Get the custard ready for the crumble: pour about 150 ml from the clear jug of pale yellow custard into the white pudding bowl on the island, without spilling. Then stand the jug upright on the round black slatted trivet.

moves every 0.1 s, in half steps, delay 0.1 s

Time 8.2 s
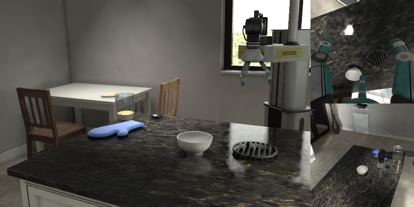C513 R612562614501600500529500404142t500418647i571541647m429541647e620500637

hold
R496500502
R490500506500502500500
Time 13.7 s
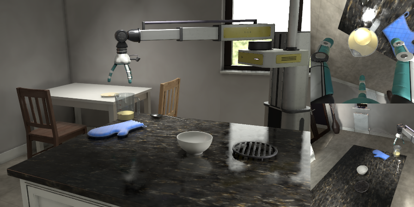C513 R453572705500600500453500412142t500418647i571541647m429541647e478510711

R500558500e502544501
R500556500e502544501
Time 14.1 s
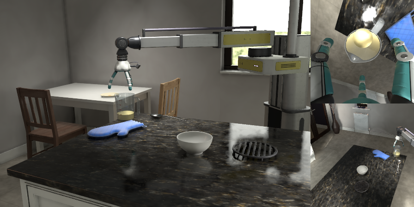C513 R453581705500600500453500412142t500418647i571541647m429541647e477518711

R500556500e502544501
R500556500e502544501
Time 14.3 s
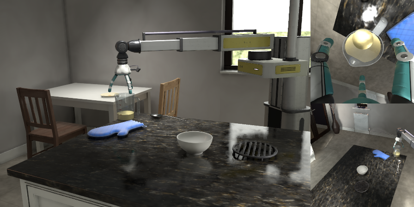C513 R453587705500600500453500412142t500418647i571541647m429541647e477525711

R500554500e502544501
R500548500e502544501
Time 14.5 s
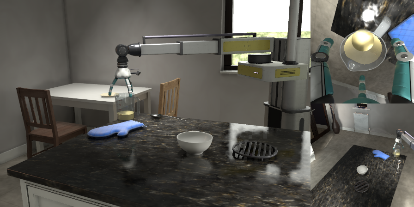C513 R453592705500600500453500412142t500418647i571541647m429541647e477530711

R500534500e502534501
hold
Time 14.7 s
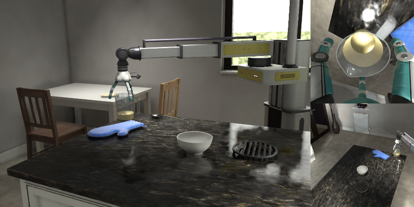C513 R453596705500600500453500412142t500418647i571541647m429541647e477533711

hold
hold
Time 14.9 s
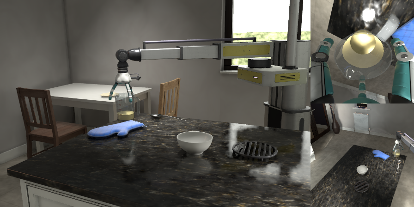C513 R453596705500600500453500412142t500418647i571541647m429541647e477535711

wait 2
Rt500503500i497498500m503498500
Rt500507500i494497500m506497500
Rt500510500i492495500m508495500
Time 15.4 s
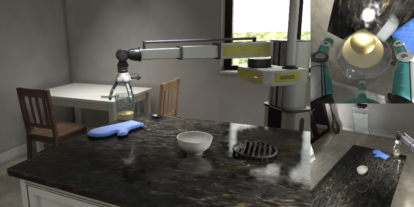C513 R453596705500600500453500412142t500420647i569540647m431540647e477535711

Rt500511500i491495500m509495500
Rt500509500i491495500m509495500
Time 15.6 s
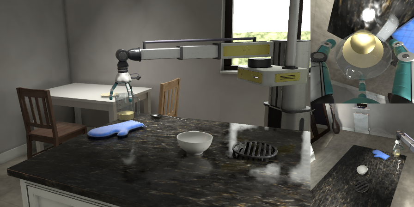C513 R453596705500600500453500412130t500427647i563537647m437537647e477535711

Rt500507500i491495500m509495500
Rt500505500i501501500m509495500
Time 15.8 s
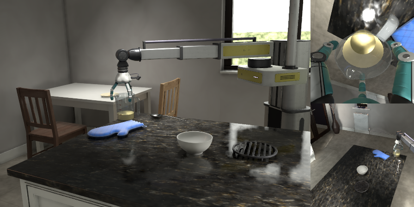C513 R453596705500600500453500412121t500432647i559534647m441534647e477535711

Rt500505500m503498500
Rt500493500i503501500m503498500
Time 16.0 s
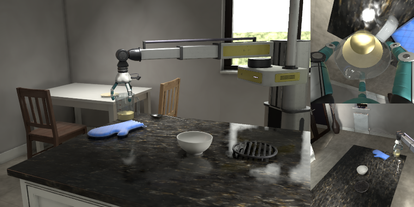C513 R453596705500600500453500412114t500435647i559535647m447531647e478535711

Rt500505501i486491501m511493500
Rt500518501i471483500m526485498
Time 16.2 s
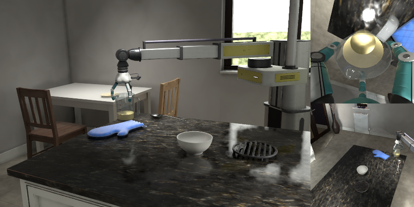C513 R453596705500600500453500412116t500433647i560535647m447531647e477535711

Rt500530499i460477495m536479493
Rm536480493
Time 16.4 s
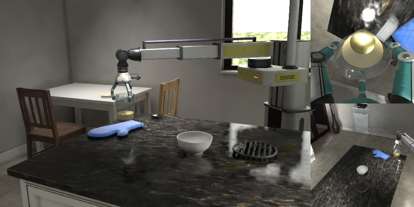C513 R453596705500600500453500412110t500436647i557533647m449529647e477535711

Rt500526499i461477495
Rm536479493
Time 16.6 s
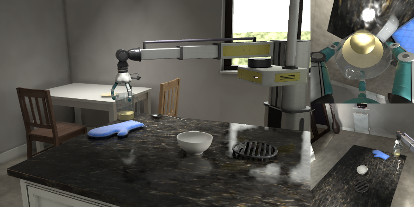C513 R453596705500600500453500412109t500437647i556534647m449530647e478535711

hold
hold
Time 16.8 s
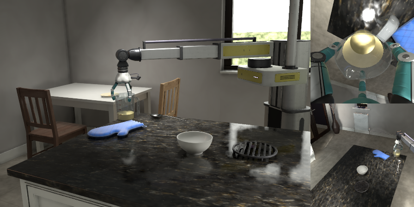C513 R453596705500600500453500412109t500437647i556534647m449530647e478535711

R500496500
R500482500e502482501
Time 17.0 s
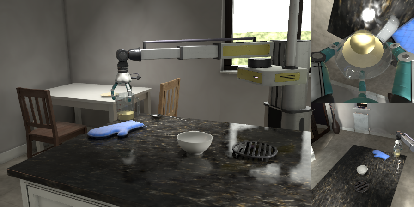C513 R453596705500600500453500412109t500437647i556534647m449530647e478534711

R502464501e502466501
R502452501m537480493e502456501
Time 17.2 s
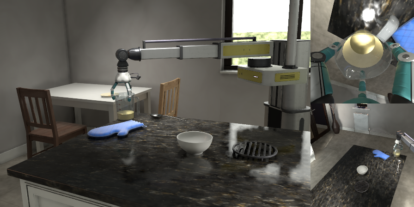C513 R453594705500600500453500412109t500437647i556534647m449530647e478531711

R500446500e502454501
R500450500e500456500
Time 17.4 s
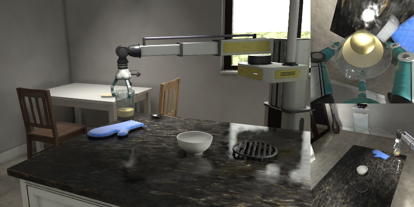C513 R453589705500600500453500412109t500437647i556534647m449530647e477526711

R500460500e502464501
R502478501
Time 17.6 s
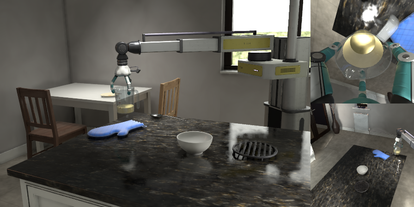C513 R453584705500600500453500412109t500437647i556534647m449530647e477521711

hold
hold
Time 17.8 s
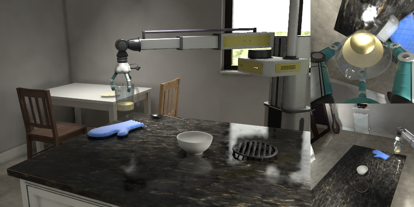C513 R453582705500600500453500412109t500437647i556534647m449530647e478521711

hold
hold
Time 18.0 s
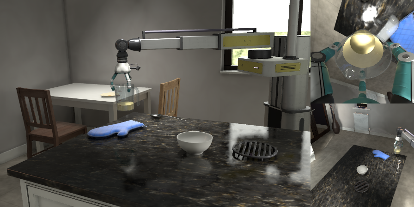C513 R453582705500600500453500412109t500437647i556534647m449530647e478521711

R503500499
R506500490498500499500
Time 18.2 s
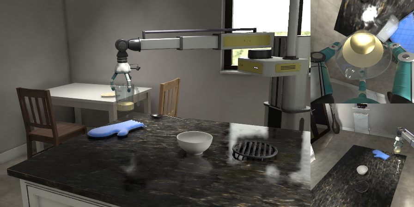C513 R453582705500600500453500412109t500437647i556534647m449530647e478521711

R512500479497500498500
R519500476498500496500m537481493
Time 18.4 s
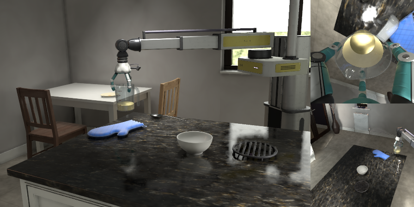C513 R454582703501600500453500412109t500437647i556534647m449530647e478521709

R528498468497500494500
R529498461497498494500
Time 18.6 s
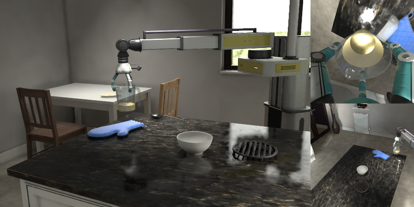C513 R456582700502600499453500412109t500437647i556534647m449530647e480521707

R535498451495498493500
R540498440493500492500
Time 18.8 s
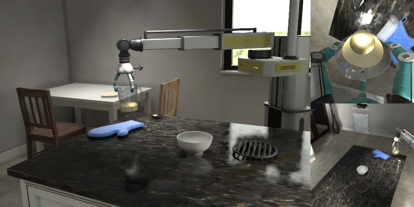C513 R459582696505600497454500411109t500437647i556534647m449530647e482521703

R549498431493500489500
R551498428493498489500
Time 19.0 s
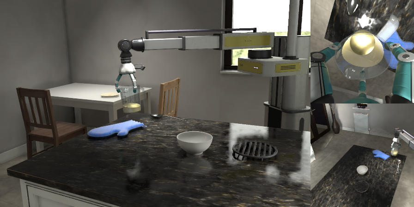C513 R464582688508600495454499411109t500437647i556534647m449530647e484521698

R553496424493498489500
R555494421491498488500
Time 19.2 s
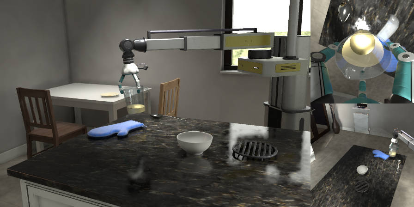C513 R470582680512599492455499411109t500437647i556534647m449530647e488521692

R554494418491500488500
R557492422492500486500
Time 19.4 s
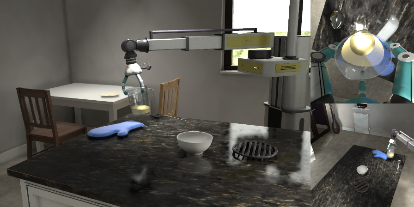C513 R476581671517598489455498411109t500437647i556534647m450530647e491521686

R556492424492498486500
R552490422491498488500i461478496m538482493
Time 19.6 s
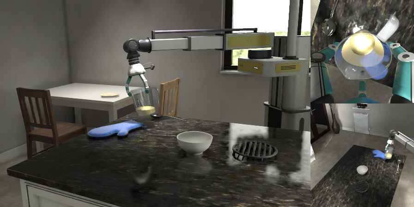C513 R483580663522597487455498411109t500437647i556534647m450530647e494521679

R552490422491498488500
R556488424492498486500
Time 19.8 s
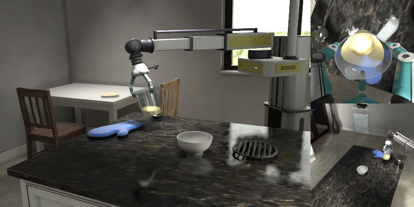C513 R487580656525596485455497411109t500437647i556534647m450530647e495521676

R558488425492498486500
R552488422491500488500
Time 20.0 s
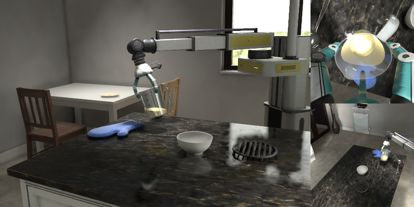C513 R493579647529594482456497410109t500438647i556534647m450531647e498521670

R551488421491500488500
R553486424492498486500
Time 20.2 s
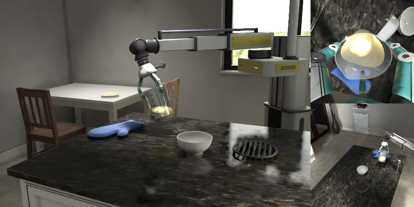C513 R501577637534592479456496410109t500438647i557534647m450531647e503521661

R554484423492498486500
R555484425492498486500
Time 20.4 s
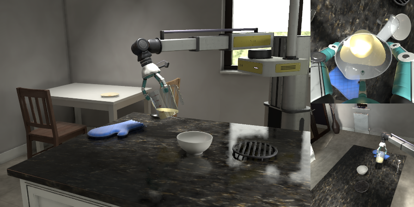C513 R507576628539589477457496410109t500438647i556534647m450531647e505521654

R552484422491498488500
R549484420491500488500
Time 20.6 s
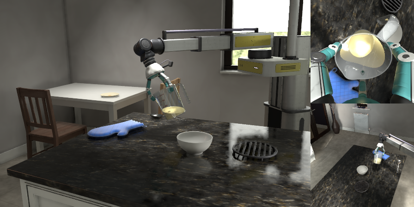C513 R511575622542587476457496410109t500438647i556534647m450531647e507521651

R551482423492500486500
R553482424492498486500
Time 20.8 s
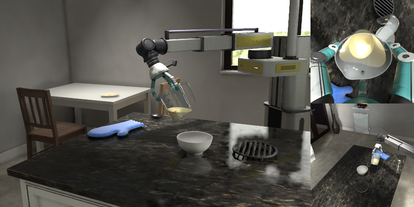C513 R519573610547584473457495410109t500438647i556534647m450531647e511521641

R553480424492498486500
R553480424492498486500
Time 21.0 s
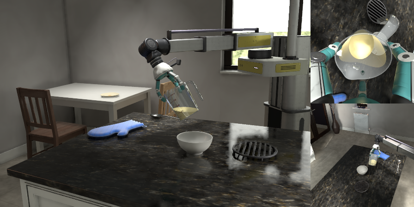C513 R523571604550582472457495410109t500438647i556534647m450531647e513521638

R551480423492500486500
R551478423492500486500
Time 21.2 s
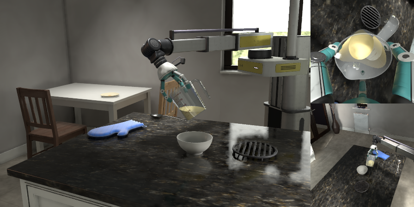C513 R531569594555578470458495410109t500438647i556534647m450531647e517521628

R552476422490498485500
R552474422490498485500
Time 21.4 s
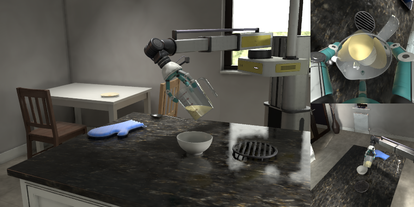C513 R536567585559574468457494410109t500438647i556534647m450531647e520521621

R552476426492498486500
R549476424492500486500
